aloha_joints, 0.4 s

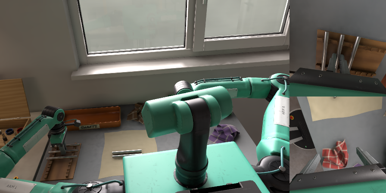R joints 105 35 -92 120 104 -90 -2, 457 -99 134, -1 0 -100, 100 -7 -1, 110. L joints 74 68 -72 100 84 -94 -64, 562 443 30, 0 0 -100, -100 8 0, 11. Torso joints 477. Base. Camera -327 147 829, 85 -10 -52, -14 -99 -4
[1.284, 1.189, -1.248, 1.748, 1.472, -1.642, -1.111, 0.10, 1.829, 0.618, -1.611, 2.089, 1.812, -1.562, -0.038, 1.00, 0.477, 0.000, 0.000, 0.000]

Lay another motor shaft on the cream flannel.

[1.303, 1.187, -1.234, 1.755, 1.485, -1.673, -1.103, 0.00, 1.829, 0.619, -1.611, 2.090, 1.812, -1.562, -0.038, 1.00, 0.477, 0.000, 0.000, 0.000]
